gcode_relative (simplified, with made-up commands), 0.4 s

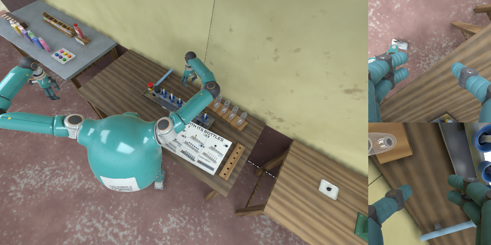R 531 -351 198, 0 0 -100, -59 81 0, 45, tips 0 -32 146, 12 31 147, -12 30 147. L 299 470 315, 0 0 -100, 97 24 0, 56, tips 0 37 145, 12 -36 147, -12 -36 147. Base. Camera -375 -317 1219, 48 -1 -88, 3 -100 3

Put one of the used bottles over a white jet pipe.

T1 G91 G1 X6.5 Y-41.2 Z-3.9 A0.1 B0.1 C-40.1 S45.4
T2 G91 G1 X0.0 Y0.0 Z0.0 A0.0 B0.0 C0.0 S56.1
